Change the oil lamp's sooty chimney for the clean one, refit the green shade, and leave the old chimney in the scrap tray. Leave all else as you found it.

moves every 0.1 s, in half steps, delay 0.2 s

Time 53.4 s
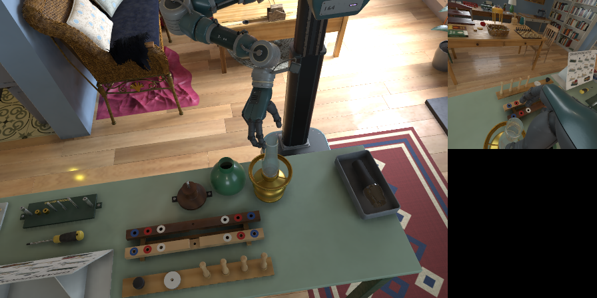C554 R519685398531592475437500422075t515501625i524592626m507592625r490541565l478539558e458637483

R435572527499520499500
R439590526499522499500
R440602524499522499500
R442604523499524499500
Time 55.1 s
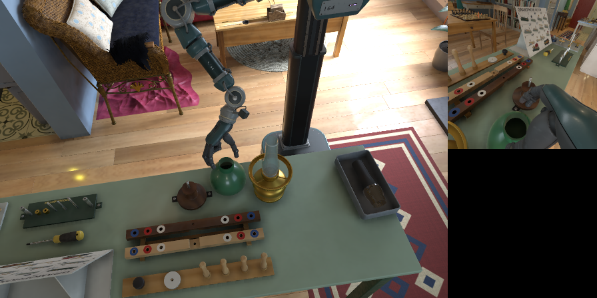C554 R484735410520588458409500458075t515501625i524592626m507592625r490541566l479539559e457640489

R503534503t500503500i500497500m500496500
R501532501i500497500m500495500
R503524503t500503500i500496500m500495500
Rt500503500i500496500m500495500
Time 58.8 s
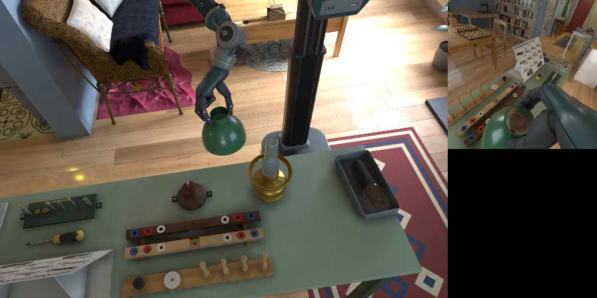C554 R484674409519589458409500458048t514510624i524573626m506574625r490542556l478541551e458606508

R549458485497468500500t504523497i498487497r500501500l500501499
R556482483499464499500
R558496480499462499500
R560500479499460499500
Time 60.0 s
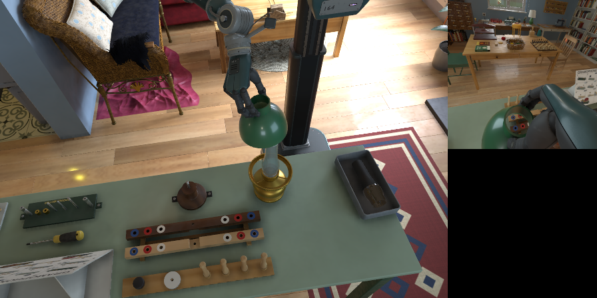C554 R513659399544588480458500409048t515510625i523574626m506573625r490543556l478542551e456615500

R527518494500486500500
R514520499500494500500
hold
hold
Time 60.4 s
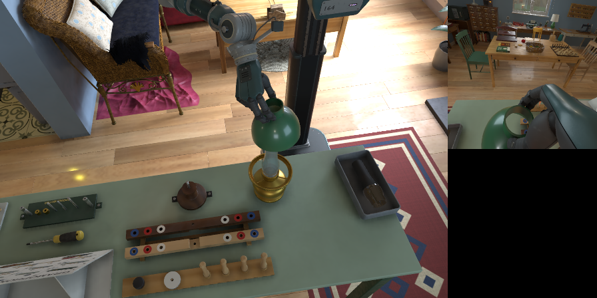C554 R521660397547587487475499403048t515510625i523574626m506573625r490543556l478542551e456623494

hold
hold
hold
Rt500523497
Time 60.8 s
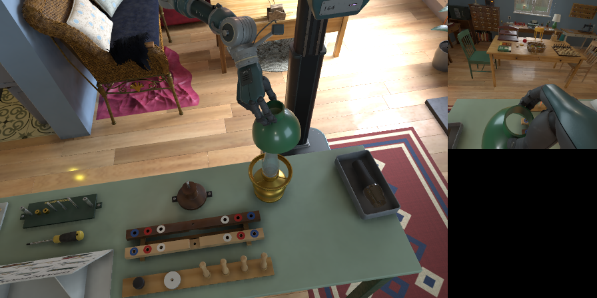C554 R521662397547587487476499403048t515510625i523574626m506573625r490543556l478542551e456623494

R506500503
hold
hold
R507512501500500503500
R507530501500500506500
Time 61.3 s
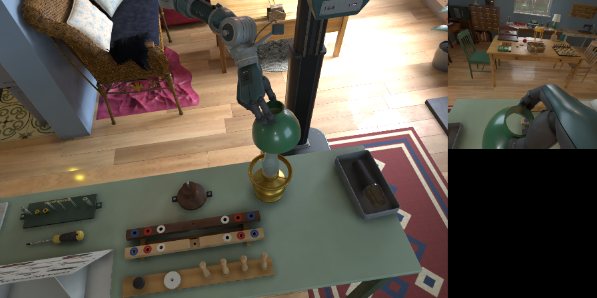C554 R521662397547587487476499403048t513510624i523573626m506574625r490543556l478542551e456623494

R507560498500500508500t503523497
R504582498502500510500
R504598498502500507500
R503602500
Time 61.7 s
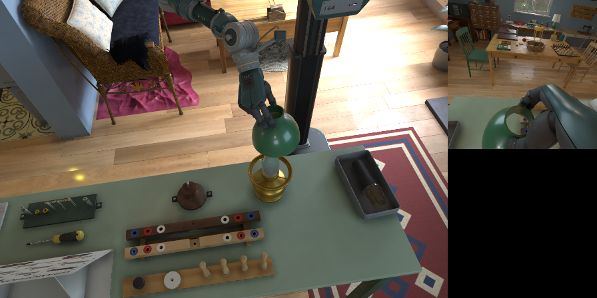C554 R522668396545589487475498403048t513510624i523573626m506574625r490543556l478542551e456625492

R503602503
R504602504
R503592506
R504580504
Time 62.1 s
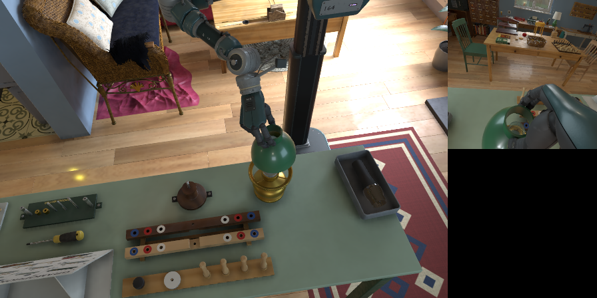C554 R521688395542590488476498403048t514510624i523573626m506574625r490543556l478542551e457631489

R502558504
R503540503
R502518504
R504508504
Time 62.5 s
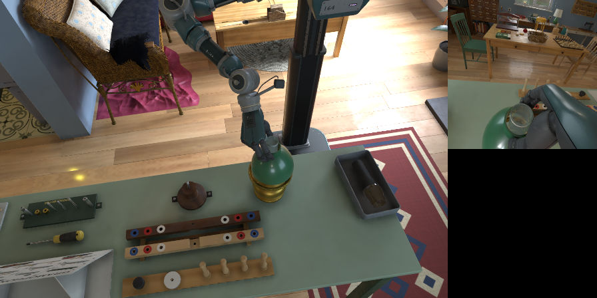C554 R522704396542590488475498403048t514510624i523573626m506574625r490543556l478542551e458639488

hold
hold
R502504504501500501500
R502510507
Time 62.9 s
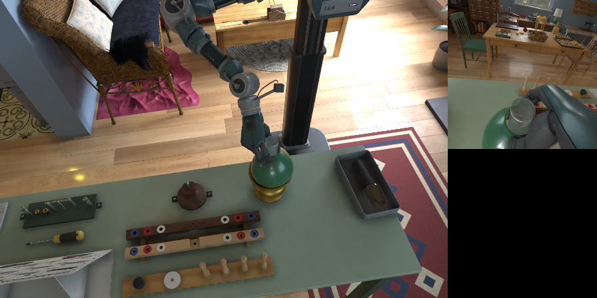C554 R522707396542590488475498403048t514510624i523573626m506574625r490543556l478542551e458640487

R500514506
R497514506
R496512504
R497510506
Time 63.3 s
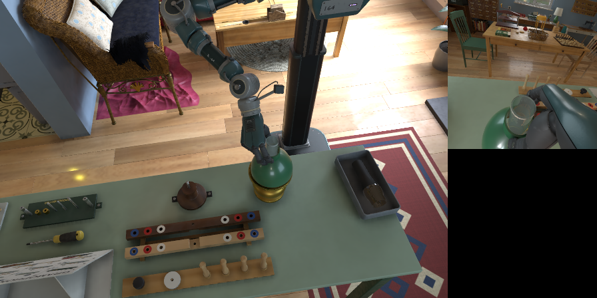C554 R521708396542590488475499403048t514510624i523573626m506574625r490543556l478542551e458641487

R506510503500500506500
R514508502502500510500
R516504501
hold
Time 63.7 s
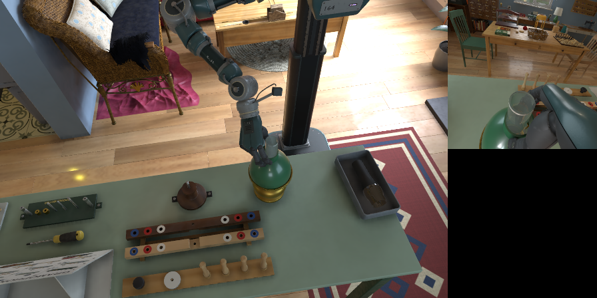C554 R520711396541591488475498403048t514510624i523573626m506574625r490543556l478542551e458641487

R503500503t504523497
hold
hold
hold
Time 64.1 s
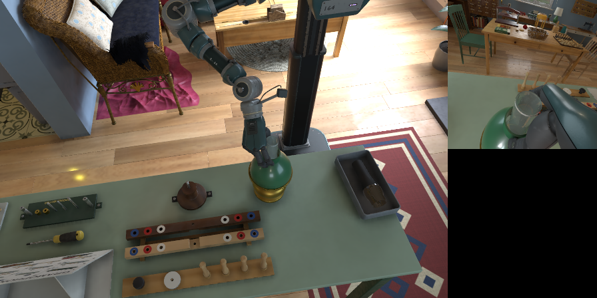C554 R522711396538592489475498403048t514510624i523574626m506574625r490543556l478542551e459644486

hold
R502500504
hold
Rt501523497
hold
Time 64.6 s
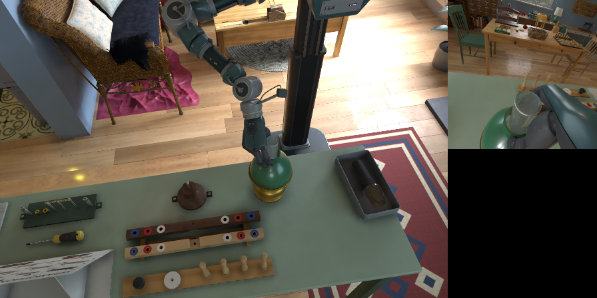C554 R522711396538592489475498403048t516510625i523574626m506573625r490543556l478542551e459644486

hold
R503504503t501512499i500493499m500496499
Rt501500500i500500501m500499500
Rt501499500i500501500m500501500
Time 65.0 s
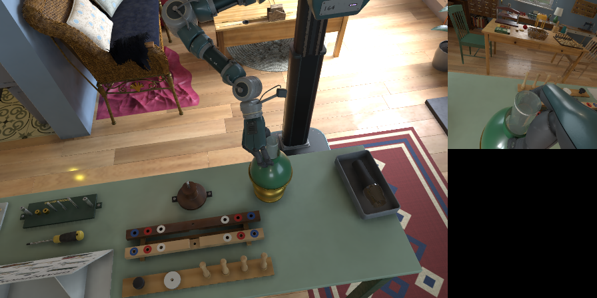C554 R522711396538592489475498403048t515510625i523574626m506573625r490543556l478542551e459643486

Rt501499500i500502500m500502500
R504500504t500499500i500502499m500502500
R503494506t500498500i500503500m500503500
R502484504t500493500i500512500m500511500r500499502l500498503
R499472504t500489500i500516500m500516500r500498506l500499503
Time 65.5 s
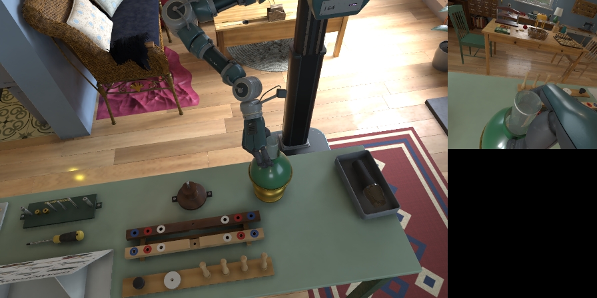C554 R522712396538592489475498403053t515508624i523576626m506576625r490543556l478542551e459644486

R494450503t500488500i500517499m500517500r500499505l501498506
R489430506t500493500m500511500l501499503
R484416515t500499500r500500502
R479414527t500503500m500502500r500500502l500500502
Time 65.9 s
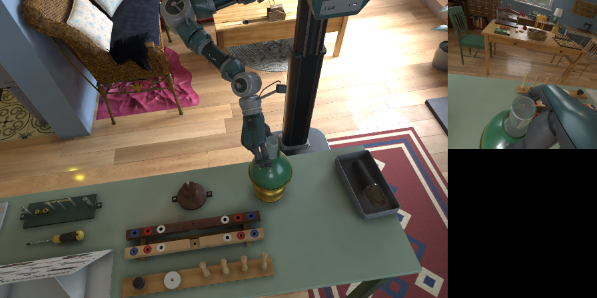C554 R521706396538592489475498403080t515497625i524592626m506591625r490541561l478540554e458640487

R471430550r500500502
R465448571r500500502
R463464583r500500502l501500502
R466472577
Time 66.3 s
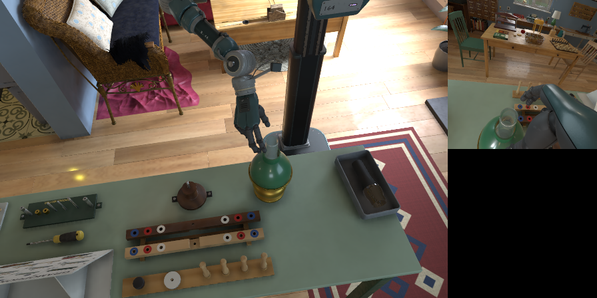C554 R516689401538592489475498403085t515497625i524597625m506597625r490541563l478540557e456622494

R476482559r500499501
R486490539r500499501
R497498519
hold
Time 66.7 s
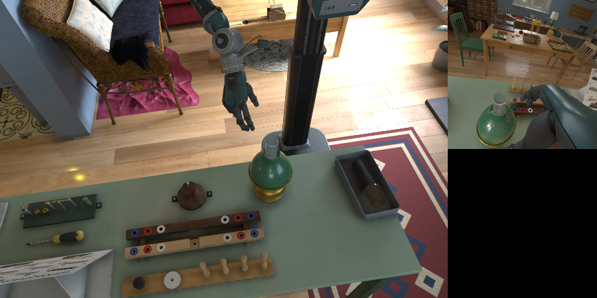C554 R509683415538592489475498403084t515497625i524597625m506597625r490541565l479540559e460600508

R504504504
hold
hold
hold
hold
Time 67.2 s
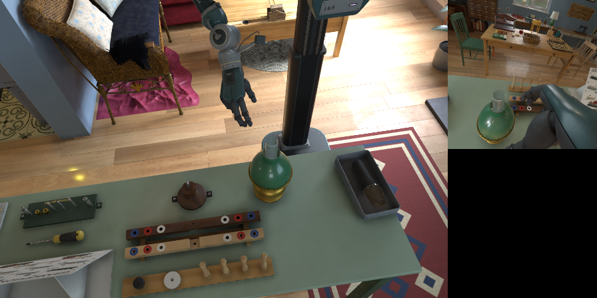C554 R507682418538592489476499403084t515497625i524597625m506597625r490540566l479540559e461597510

R506504503
hold
R503504503
R503504503
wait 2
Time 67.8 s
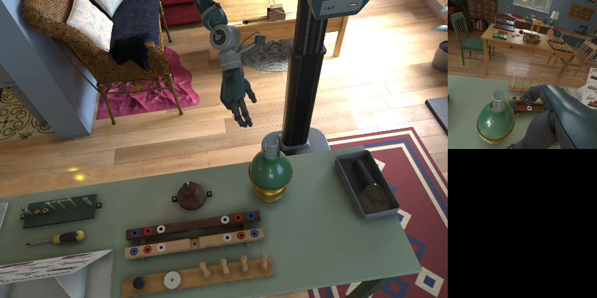C554 R507683417538592489476499403084t515497625i524597625m506597625r490540566l479540559e460598509

hold
hold
hold
hold
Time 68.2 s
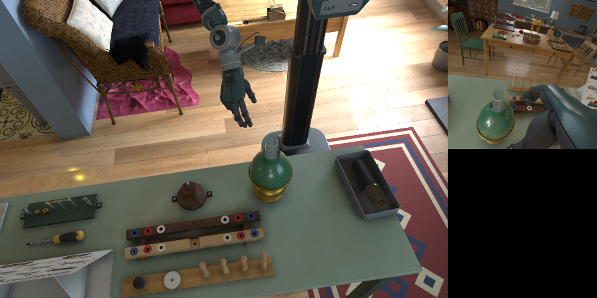C554 R507683417538592489476499403084t515497625i524597625m506597625r490540566l479540559e460598509

hold
hold
hold
hold
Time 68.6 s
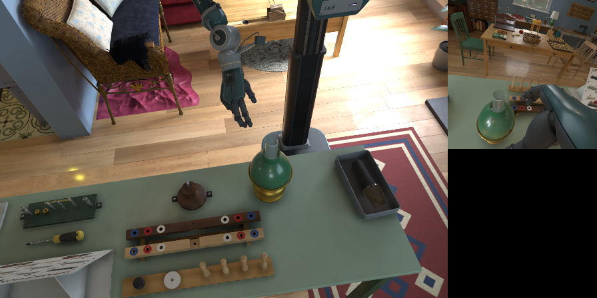C554 R507683417538592489476499403084t515497625i524597625m506597625r490540566l479540559e460598509

done
